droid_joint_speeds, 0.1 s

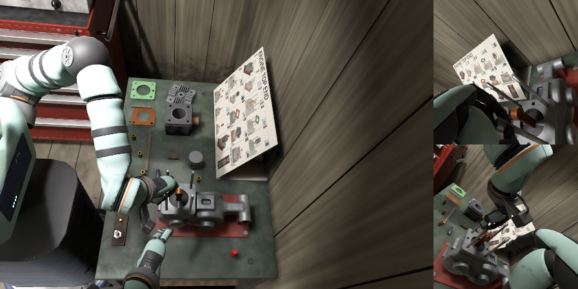R joints 66 76 -23 112 135 -82 8, 474 -187 1081, 7 20 -98, 37 91 21, 81, tips 13 -10 103, 18 89 104, 3 90 105. L joints 144 22 -111 91 136 -101 162, 485 -31 1020, 3 2 -100, -70 -71 -4, 0, tips 14 -30 90, 16 -46 92, 6 -37 60. Torso joints 188. Base. Camera 511 -332 1797, 12 51 -85, 99 -2 13

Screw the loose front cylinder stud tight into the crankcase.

[-0.02, 0.01, 0.02, 0.00, 0.01, 0.00, -0.02, 0.00, 0.000, 0.000, 0.000, 0.000, 0.000, 0.000, 0.000, 0.000, 0.000, -0.57, 0.85, 0.66, 0.91, -1.63, 0.70, -1.66, 1.00, -0.001, -0.013, -0.002, 0.001, 0.019, -0.001, 0.000, 0.000, -0.013, 0.000, 0.000, 0.000, 0.00]
